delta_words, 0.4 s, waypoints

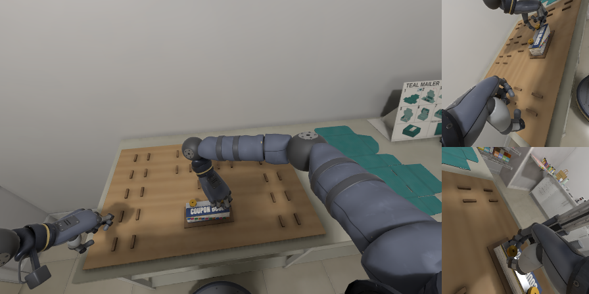R -1 598 298, 0 100 0, 67 0 -75, 25, tips 15 26 124, 24 65 126, 6 67 125, -10 41 66, -21 39 60. L -355 565 165, 0 100 0, -53 0 -85, 18, tips 17 -24 106, 17 -70 108, 7 -44 74, -10 -41 66, -21 -39 60. Base. Camera 1550, 0 73 68, 100 0 0

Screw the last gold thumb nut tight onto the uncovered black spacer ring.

R right 1 down 1 away 1 ccw 1 close 6t500501500i499498500m500492500r500500500l500500500 L right 1 open 1t499500500i500500500m500500500r500500500l500500500 B500500500
